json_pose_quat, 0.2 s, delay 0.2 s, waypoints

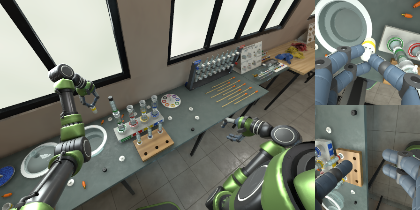R 391 -432 1108, 37 17 -91, -83 -38 -41, 41, tips 0 -29 145, 12 28 147, -12 28 147. L 695 272 1128, -4 9 -100, 47 -88 -10, 0, tips 0 9 145, 12 -13 148, -12 -2 144. Base. Camera 112 -15 1691, 66 -12 -74, -18 -98 0
{"right": {"position": [0.391, -0.432, 1.108], "rotation": [0.176, -0.822, 0.529, -0.114], "gripper": 0.041, "thumb": [0.000, -0.029, 0.145], "index": [0.012, 0.028, 0.147], "middle": [-0.012, 0.028, 0.147]}, "left": {"position": [0.695, 0.272, 1.128], "rotation": [0.049, -0.969, -0.242, 0.011], "gripper": 0.000, "thumb": [0.000, 0.009, 0.145], "index": [0.012, -0.013, 0.148], "middle": [-0.012, -0.002, 0.144]}, "base": [0.000, 0.000, 0.000]}

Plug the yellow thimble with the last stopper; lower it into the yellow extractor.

{"right": {"rotation": [0.177, -0.822, 0.529, -0.112], "thumb": [0.000, -0.030, 0.145], "index": [0.012, 0.029, 0.147]}, "left": {"position": [0.748, 0.152, 1.176], "rotation": [0.042, -0.981, -0.187, -0.034], "thumb": [0.000, 0.002, 0.142], "index": [0.012, 0.000, 0.143], "middle": [-0.012, -0.003, 0.144]}}
